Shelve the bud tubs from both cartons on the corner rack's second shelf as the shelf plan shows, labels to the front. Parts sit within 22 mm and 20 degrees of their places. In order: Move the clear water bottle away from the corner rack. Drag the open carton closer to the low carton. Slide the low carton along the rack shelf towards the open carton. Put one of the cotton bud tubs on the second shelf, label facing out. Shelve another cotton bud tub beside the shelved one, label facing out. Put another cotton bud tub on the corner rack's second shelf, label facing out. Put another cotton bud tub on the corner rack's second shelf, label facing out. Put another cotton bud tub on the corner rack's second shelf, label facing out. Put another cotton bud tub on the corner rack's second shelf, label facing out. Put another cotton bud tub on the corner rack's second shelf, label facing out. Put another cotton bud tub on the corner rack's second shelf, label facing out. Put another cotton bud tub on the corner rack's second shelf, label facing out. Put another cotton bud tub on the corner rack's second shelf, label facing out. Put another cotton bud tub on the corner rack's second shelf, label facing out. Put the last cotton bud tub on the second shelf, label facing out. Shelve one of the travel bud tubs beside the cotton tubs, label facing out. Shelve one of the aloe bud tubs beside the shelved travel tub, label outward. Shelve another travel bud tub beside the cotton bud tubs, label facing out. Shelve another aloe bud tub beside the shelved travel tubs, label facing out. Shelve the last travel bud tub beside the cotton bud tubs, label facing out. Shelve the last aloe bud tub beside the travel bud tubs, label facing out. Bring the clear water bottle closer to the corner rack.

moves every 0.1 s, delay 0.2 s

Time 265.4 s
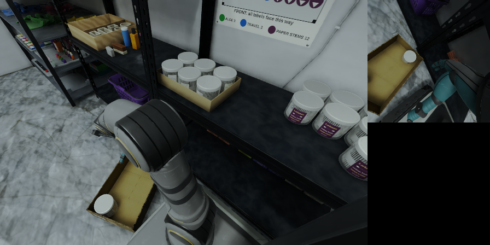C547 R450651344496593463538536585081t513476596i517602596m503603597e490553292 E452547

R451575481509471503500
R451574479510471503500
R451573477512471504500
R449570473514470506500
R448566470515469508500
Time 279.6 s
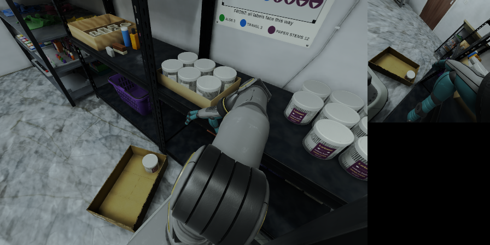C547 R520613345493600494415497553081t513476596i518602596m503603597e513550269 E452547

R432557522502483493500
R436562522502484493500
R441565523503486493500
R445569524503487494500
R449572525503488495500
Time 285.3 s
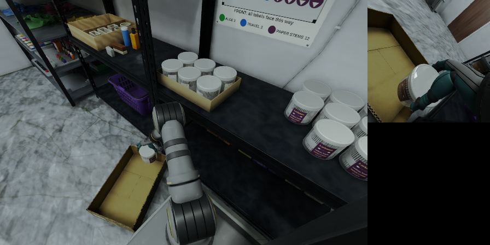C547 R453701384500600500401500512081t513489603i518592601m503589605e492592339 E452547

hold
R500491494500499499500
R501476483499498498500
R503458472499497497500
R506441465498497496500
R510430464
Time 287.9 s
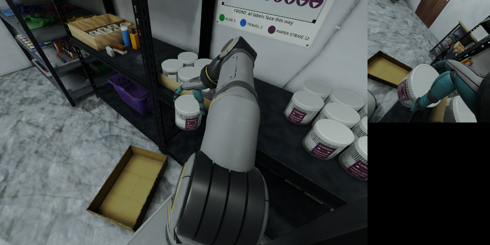C547 R511591353495600496420499560081t512490603i518592602m503589605e513551267 E452547

R585484483498530497500
R586491485498531497500
R587498486499533497500t500511502i498492502
R587504489500535496500
R587508492501537496500
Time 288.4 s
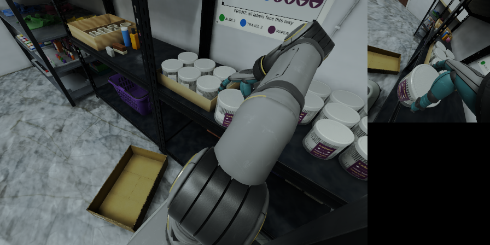C547 R543581346496600496448501586081t512490603i518592602m503589605e513550268 E452547

R583513496502535496500
R577519500502529496500
R565523503502520496500
R553526505501512497500
R539525504
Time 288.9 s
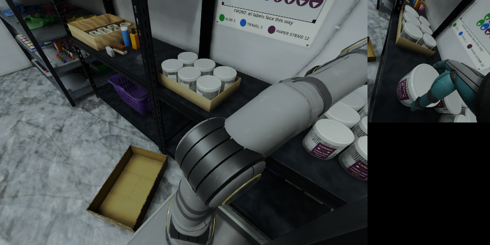C547 R575585344497600499492501600081t513490603i517592601m503589605e515550280 E452547

R526522503
R515517502
hold
Rt498510502i500492503
hold
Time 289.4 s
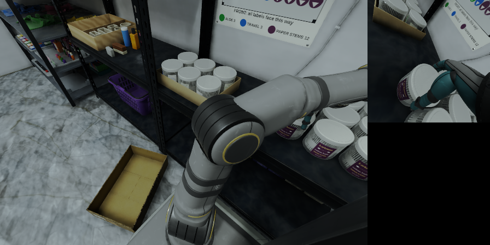C547 R591594345499600500502500600081t513490603i517592601m503590605e520552294 E452547

hold
Rt499505501i499496501m501494501
R500499500t500501500i499500500m499500500
Rt500499500i500501499m500501499
Rt500498500i500501499m500502499
Rt500499500i500502499m500502499
Rt500499500i500503498m500503498
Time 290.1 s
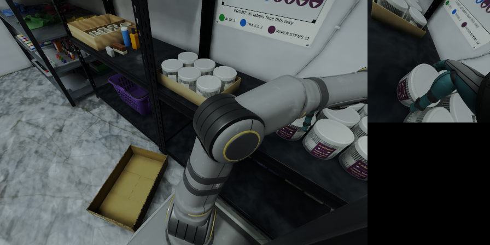C547 R592595345500600500502500600081t513487602i518594600m503591605e520552294 E452547

Rt500493496i500510493m500508494
R499498501t500489493i500510493m501509494
R499490501t498492495i500507496m501505497
R498480501t500498498
R493472500t500500499i500501500m500501500
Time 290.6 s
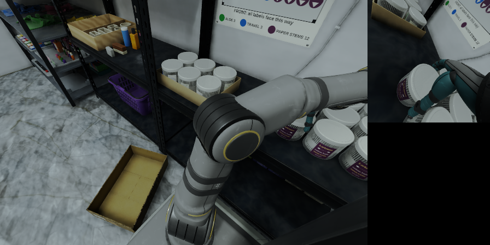C547 R592595345500600500502500600081t513479598i518604594m503600599e520552294 E452547

R486468499t500499498m500503498
R481470498i500499500
R480474497i500498502
R485483498i500497502
Rt502499500
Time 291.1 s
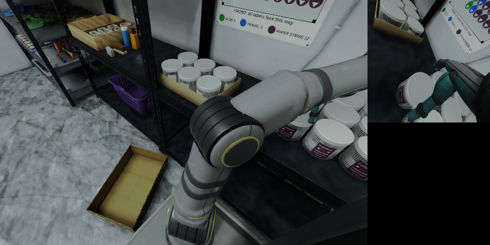C547 R589586345500600500502500600081t512478596i518605594m504603598e519551292 E452547

R496497500
hold
hold
hold
hold
hold
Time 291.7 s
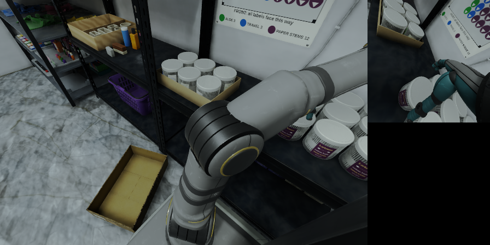C547 R585581344500600500502500600081t513476596i518602596m504603597e517550288 E452547

R499497500e500497499
R499493500e500493499
R499487500e500487499
R500481501e500481499
R500475501e500476500
R500470501e500473501
R499467501e500472501
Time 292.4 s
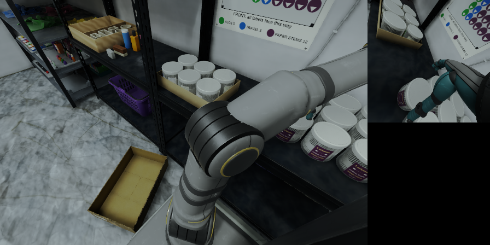C547 R583577342500600500502500600081t513476596i518602596m504603597e515547285 E452547

R499467501e500472501
R500468500e500472501
R500470500e500472500
R500470500e500472500
R499472501e500472500
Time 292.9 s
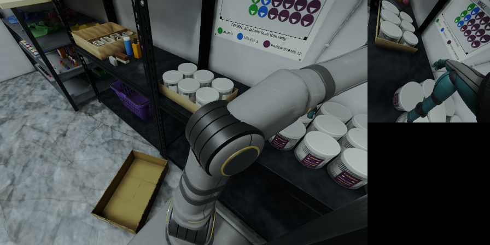C546 R581576343500600500503500600081t513476596i518602596m504603597e513548287 E452547

R499471501e500472500
R499473501e499472500
R500473500e500472500
R500472500e500472500
R500472501e500472500
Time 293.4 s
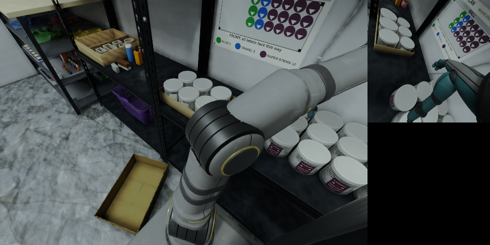C547 R582575343500600500504500600081t513476596i518602596m504603597e514547288 E452547

R499471501e500472500
R499472501e500472500
R499473500e499472499
R500472500e500472499
R500472501e500472500
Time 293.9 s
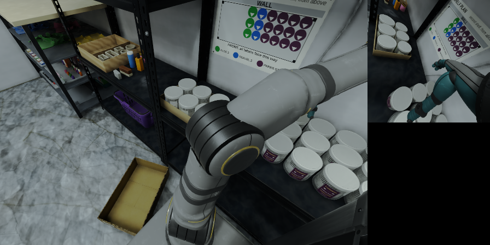C547 R582578344500600500502500600081t513476596i518602596m504603597e514549288 E452547

R500472501e500472500
R499471501e499472500
R499471501e499472500
R499472500e499472500
R499473501e500472500
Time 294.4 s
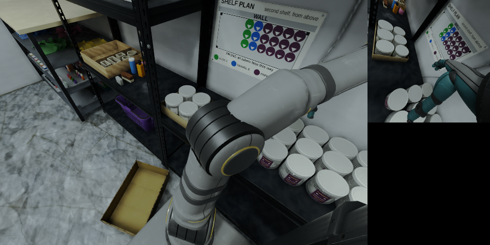C547 R576577343500600500503500600081t513476596i518602596m504603597e508549287 E452547

R499473501e500472499
R499473501e500472499
R500476500e499472498
R500482500e499476498
R499489501e499484499
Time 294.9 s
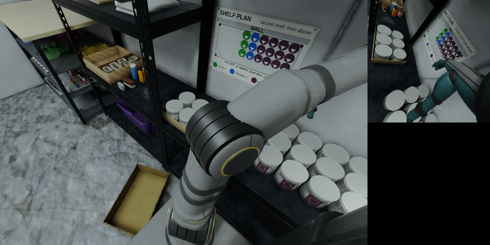C547 R579572346500600500503500600081t513476596i518602596m504603597e511544290 E452547

R499495501
hold
hold
hold
R510508496500506500500
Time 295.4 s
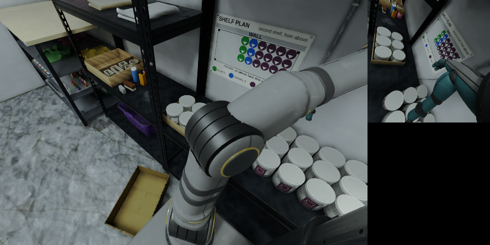C546 R584575344500600500503500600081t513476596i518602596m504603597e516543288 E452547

R523518491500512500500
R539532485500521500500
R550541482500527500500
R557548478500532499500
R560550477500533499500
R561552476500534499500
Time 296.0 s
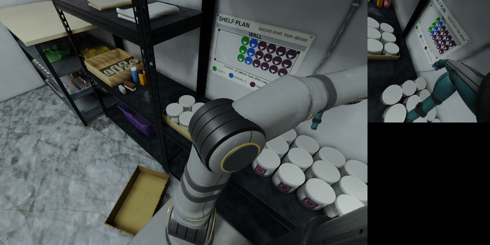C546 R594583341499600500520500598081t513476596i518602596m504603597e518544291 E452547

R562552476500534499500
R562552476500534499500
R562552476500534499500
R562552476500534499500
R562552476500534499500
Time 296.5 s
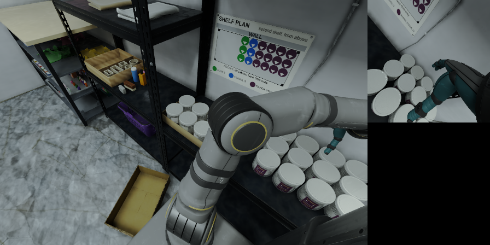C546 R618603332499600500561500579081t513476596i518602596m504603597e527549302 E452547

R562552476500534499500
R562552477500534499500
R560551478500533499500
R557547479500531499500
R546539483500526499500
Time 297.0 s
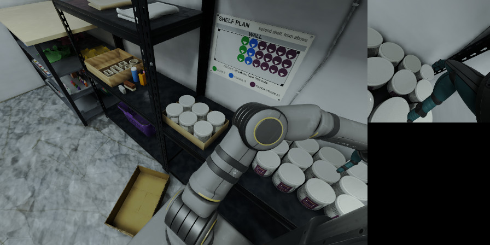C546 R640621323499600500588501548081t513476596i518602596m504603597e543563312 E452547

R534529488500519499500
R520518493500512499500
hold
hold
hold
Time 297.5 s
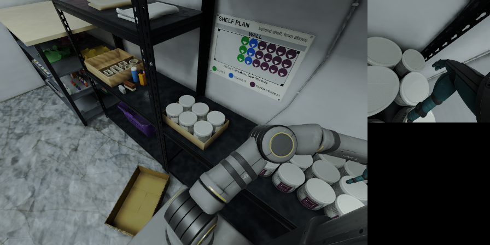C546 R660638315499600500599501512081t513476596i518602596m504603597e557581313 E452547

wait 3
R499498501
hold
hold
R499510501500501500500
R499522501
R498530501500502500500
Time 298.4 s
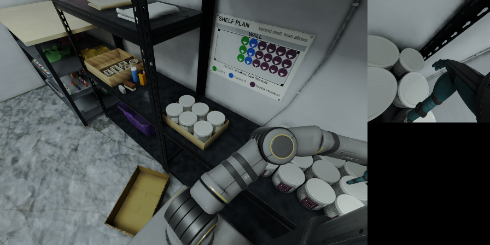C546 R661639315500600500600500510081t513476596i518602596m504603597e557582313 E452547

R499531500e503513505
R499527500e503512504
R499522500t500502501i500499501m500497502e503510503
R499514500t500505503i500496503m500495504e502506501
R499507500m500495504e501503500
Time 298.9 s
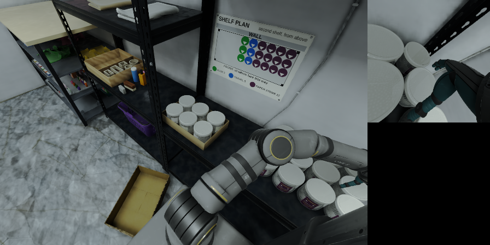C546 R661649315500600500600500508081t513476596i518602596m504603597e558586315 E452547

R499503500i500495503m500494503e501502500
Ri500496503m500494503
Rt500501501i500496503m500494503
Rt500502501i500496503m500495503
Rt500503501i500498501m500495502
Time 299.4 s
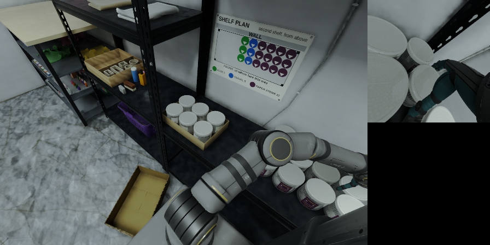C546 R661653315500600500600500508081t513481599i518597599m504596602e559587315 E452547

Rt500503502i500499500m500495502
Rt500503502m500495501
Rt500503502m500501500
Rt500504502m499500500
Rt500507502i500496502m500497501
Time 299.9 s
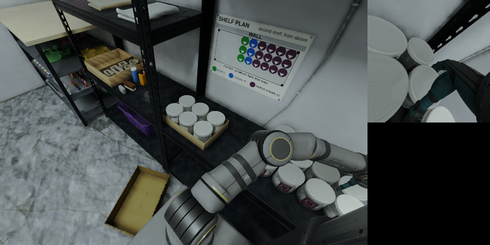C546 R661653315500600500600500508081t513484601i518594601m504589605e559588315 E452547

Rt500512503i500492503m500493501
Rt500516503i500489503m500491501
hold
Rt500514503i500492503m500491501
R500500500
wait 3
R499499500500501500500
R499498500500504500500
R499497500500509500500
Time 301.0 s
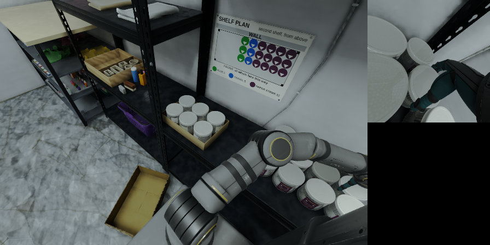C546 R661653315500600500600500508081t513489602i518592603m503589605e559588315 E452547

R500497500500514500500
R500498500500518500500
R500498501500519500500
R500500501500516500500t499512503i499490503m502490501
R499501501500511500500
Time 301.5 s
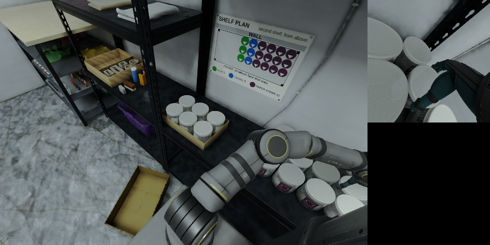C546 R661652315500600501600500496081t513489603i518592603m503589605e558589318 E452547

hold
R499501500t499510502i499494502m501493501
Rt500504501i500498501m500498500
R499500500t501500500i500501500m500501500
Rt500498499i500501499m500501499
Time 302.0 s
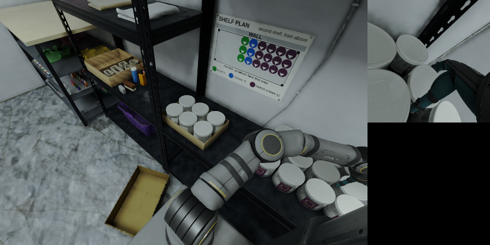C546 R661653315500600501598500481081t513488602i518593602m504589606e557593320 E452547

Ri500500499m500501499
Rt500498500i500501499m500502499
Rt500495498i500505496m500506496
Rt499491494i499509494m500509494
R500497501t498493495i499507496m500506496
R500489501t500497498i500502499m500502499
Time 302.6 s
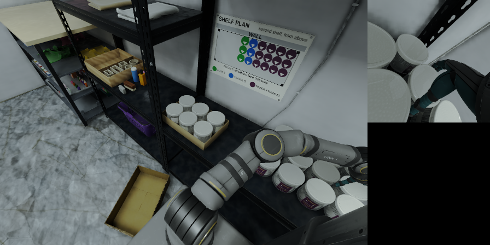C546 R661653315500600501598500481081t513482600i518597599m504595602e557593320 E452547

R499479500t501499499i500498501m500502499
R493471499t501501500i500497502m500500499
R487467498t500503501i500496502m500499500
R482468498t500502501i500498501m499500500
R480473497t500499499i500501499m500502499
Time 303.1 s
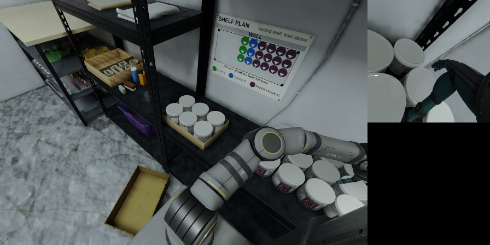C546 R660647315500600501598500481081t513478597i518600598m504599599e556591320 E452547

R485482498t500497498i500504498m500504498
R491490499t500497498i500504498
R496496500
hold
hold
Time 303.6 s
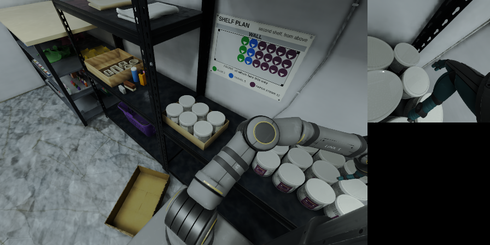C546 R655639314500600501598500481081t513477596i518602596m504602598e551583322 E452547

hold
R485496508e486496511
R469492517
R450488529
R438485536500499500500
R431484540
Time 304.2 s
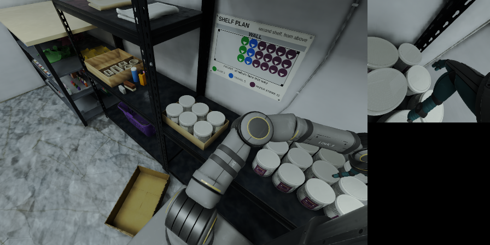C546 R644643320500600501598500481081t513477596i518602596m504603597e542587327 E452547

R427483542499499500500e427482520
R425483542499499500500e425489516
R425483542e425494511
R425484543500499501500e426499506
R425486543500499501500e428504501
